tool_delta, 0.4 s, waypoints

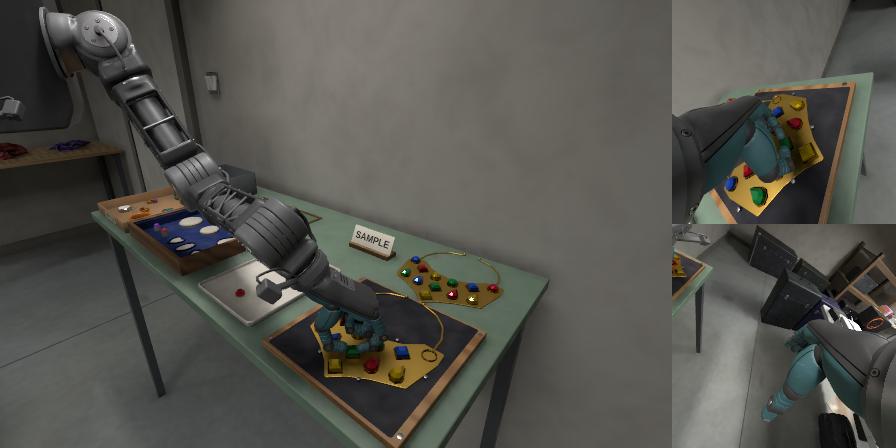R -476 190 393, 0 100 0, 44 0 -90, 96, tips 15 -12 123, 21 106 124, 4 106 125, -13 107 122. L 19 378 398, 1 100 0, -100 1 -5, 5, tips 18 -33 106, 19 -60 108, 7 -45 63, -10 -42 56. Base. Camera 394, -1 39 92, 100 2 0

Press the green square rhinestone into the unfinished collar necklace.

R499499501500500500500 L494507517499499500495t501493496i501510496m500500500r500500500 B500500500
